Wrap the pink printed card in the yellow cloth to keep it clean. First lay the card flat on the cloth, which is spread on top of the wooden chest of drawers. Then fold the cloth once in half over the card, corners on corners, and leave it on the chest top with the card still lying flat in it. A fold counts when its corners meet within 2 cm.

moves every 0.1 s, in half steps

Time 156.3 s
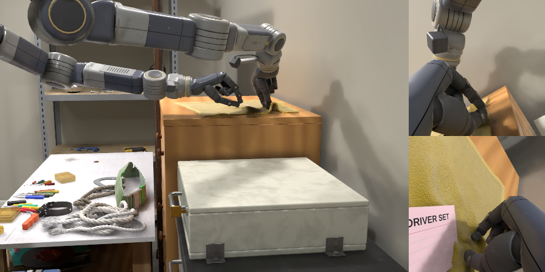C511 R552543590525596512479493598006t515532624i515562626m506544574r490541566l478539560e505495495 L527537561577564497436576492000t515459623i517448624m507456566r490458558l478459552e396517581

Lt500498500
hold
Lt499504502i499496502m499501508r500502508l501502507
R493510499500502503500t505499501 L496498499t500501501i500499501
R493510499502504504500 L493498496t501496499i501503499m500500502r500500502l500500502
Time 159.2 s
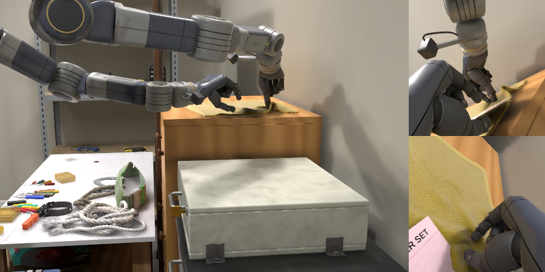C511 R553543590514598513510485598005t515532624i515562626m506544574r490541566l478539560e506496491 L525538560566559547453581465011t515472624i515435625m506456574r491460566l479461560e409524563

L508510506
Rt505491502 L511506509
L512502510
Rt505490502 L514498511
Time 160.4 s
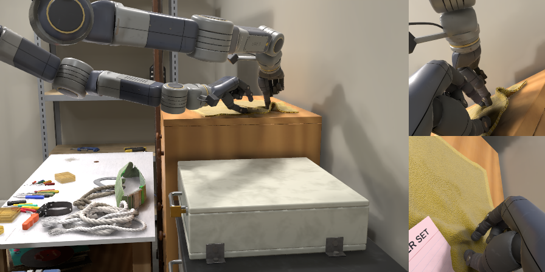C511 R553543590514598513510485598006t515532624i515562626m506544574r490541566l478539560e506496491 L534540566566559547453581465011t515472624i515435625m506456574r491460566l479461560e414521558

hold
Rt504489502 Lt500495500i500503500
Lt500494500i500504500
hold
Lt500495500i501504500
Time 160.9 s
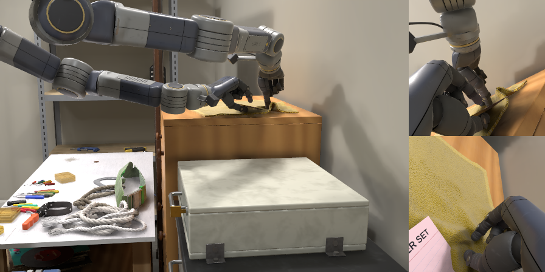C511 R553543590514598513510485598006t515531624i515562626m506544574r490541566l478539560e506496491 L534540566566559547453581465004t515466625i515438625m506456574r491460566l479461560e413521558

Lt500495500i501504500
Lt500495500i501504500
Lt500495500i500504500
L497498500t500495500i500504500
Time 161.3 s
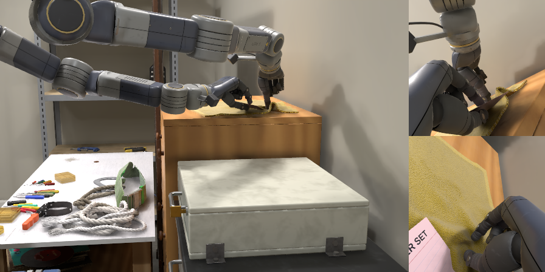C511 R553543590514598513510485598006t515531624i515562626m506544574r490541566l478539560e506496491 L534540566566559547453581465000t515461625i516443625m506456574r491460566l479461560e413521558

Li500504500
Li501505500
Lt500495498i501504498
Lt501486495i502512495m500500497r500500497l500500498
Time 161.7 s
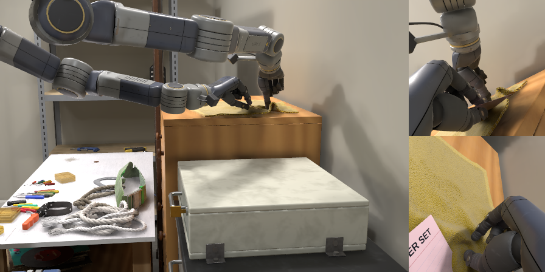C511 R553543590514598513510485598006t515531624i515562626m506544574r490541566l478539560e506496491 L534540566566559547453581465000t515459625i517446626m506456574r491460566l479461560e413521558

Lt502478490i503519490l501500497
Lt503478490i504521490m500500497r500500497
Rt504489502 Lm500500497r500500497l501499497
Lm500500497
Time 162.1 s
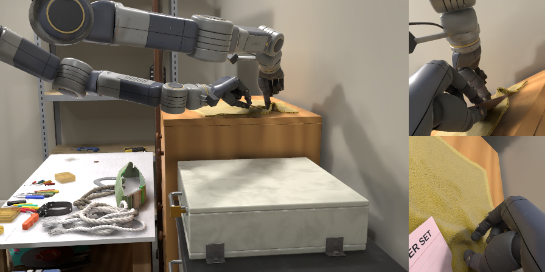C511 R553543590514598513510485598006t515531624i515562626m506544574r490541566l478539560e506496491 L534540566566559548453581465000t515456624i517447625m506456571r491460563l479461556e413521558

Lm500500497r499500497l500500498
Lm500500497r499500497l500500498
hold
Li504519491m500500497r500499497l500499498
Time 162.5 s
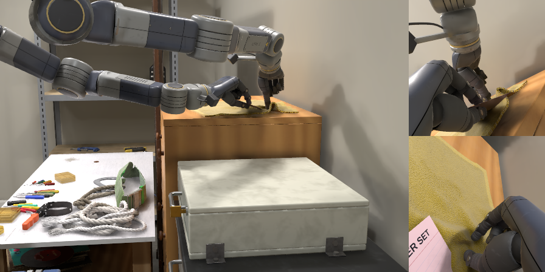C511 R553543590514598513510485598006t515531624i515562626m506544574r490541566l478539560e506496491 L534540566566558548453581465000t515457624i516447625m506455568r490460559l479460554e413521558

Rt503489502
hold
Lm500500497r500499499l500499498
hold
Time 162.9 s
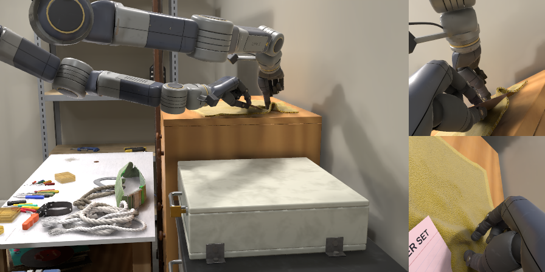C511 R553543590514598513510485598007t515531624i515562626m506544574r490541566l478539560e506496491 L534540567566559548453581465000t515457624i516447625m506455565r490459557l478459552e413521558

hold
R495510496 Lr500499499
R495504496t503489502
R497498497499504502500
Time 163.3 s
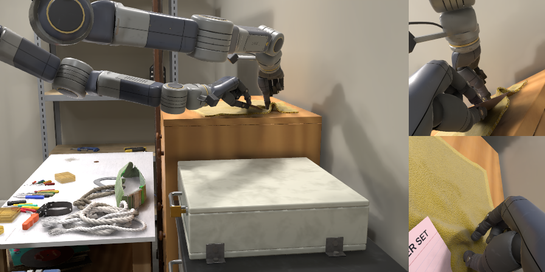C511 R553543590514598513510485598007t515530625i515562626m506544574r490541566l478539560e506495491 L534540567566559548453581465000t515457624i516447625m506454564r490458556l478458551e413521558

R504494498499506502500
R510496500499510502500t501495501
R514500501500516503500
R510508500499512502500t499502500
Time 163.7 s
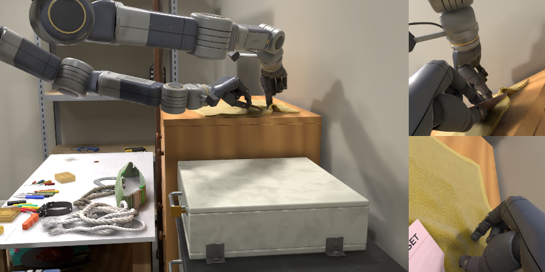C511 R556542591513599511518486597015t518522626i515562626m506544574r490541566l478539560e506494493 L534540566566559548453581465000t515457624i516447625m506454563r490458556l478458551e413521558

R503514500499506502500t498504500
R498520499t497505499
R498524499t497506499
R500524500t498507499
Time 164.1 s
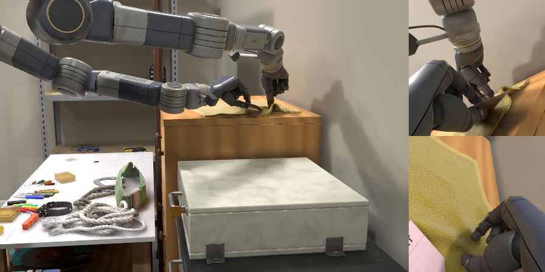C511 R556542590512599510521487597012t516526626i515562626m506544574r490541566l478539560e505494495 L534539566566558548453581465000t515457624i516447625m506454563r490458556l478458551e413521558

Rt499506499
Rt499505499
Rt500504499
L500500500
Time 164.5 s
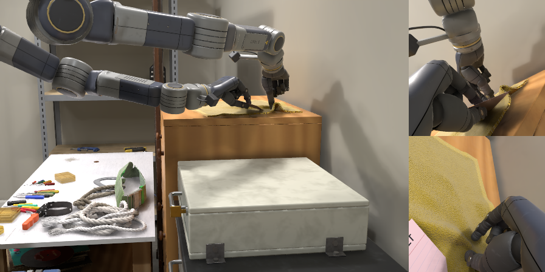C511 R556543590512599510521487597006t514532624i515562626m506544574r490541566l478539560e504494495 L534540566566559548453581465000t515457624i516447625m506454563r490458556l478458551e414521558

Rt501502500
Rt502501500
L496498499
Rt502500501 L494498498
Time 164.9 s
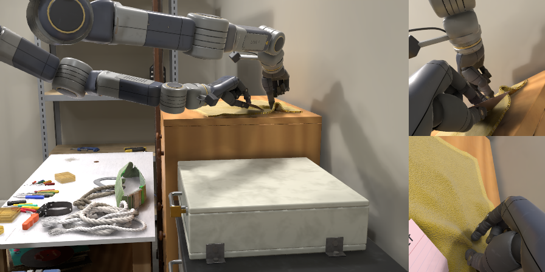C511 R556543590512599510521487597005t514533624i515562626m506544574r490541566l478539560e505494495 L534539566566558548453581465000t515457624i516447625m506454564r490458556l478458551e413521558

Rt502499501 L493498496
L493498496
Rt503498501 L494498495t504478490r499499500
L494498495
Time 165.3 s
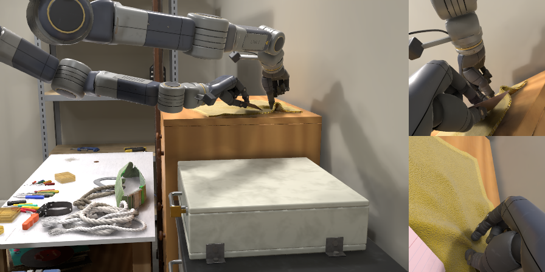C511 R556543590512599510521487597005t514533624i515562626m506544574r490541566l478539560e505494495 L532539565566559548453581465000t515457624i516447625m506454563r490457556l478458551e413522559

L492498494
R496518502t503497501 L492498494
L493498496
L494496495
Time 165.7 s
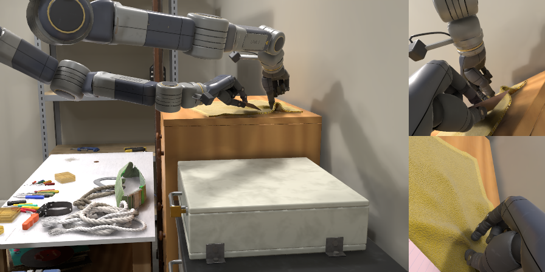C511 R556543590513599510521487597005t514533624i515562626m506544574r490541566l478539560e505494495 L531538563566559548453581465000t515457624i516447625m506454563r489457556l478458551e412523559

Rt503497501 L494496495
L494498498
Rt503497501 L496500499
L497500500
